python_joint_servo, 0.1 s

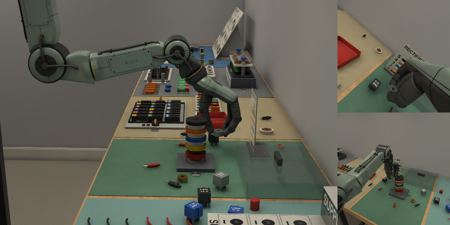R joints 5 0 102 3 -65 -5, 577 -15 70, -1 0 -100, 100 -1 -1, 20, tips 20 36 148, 27 74 150, 5 75 150, -16 70 146. Torso joints 821. Camera 320 -1326 515, 8 95 -29, 100 -9 0
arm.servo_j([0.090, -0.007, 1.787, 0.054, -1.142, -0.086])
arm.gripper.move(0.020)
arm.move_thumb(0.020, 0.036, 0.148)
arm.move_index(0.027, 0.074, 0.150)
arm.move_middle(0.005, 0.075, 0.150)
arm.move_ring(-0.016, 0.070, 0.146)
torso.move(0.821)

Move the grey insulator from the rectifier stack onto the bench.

arm.servo_j([0.092, -0.017, 1.688, 0.056, -1.025, -0.094])
arm.gripper.move(0.005)
arm.move_thumb(0.021, 0.051, 0.144)
arm.move_index(0.026, 0.064, 0.146)
arm.move_middle(0.006, 0.068, 0.148)
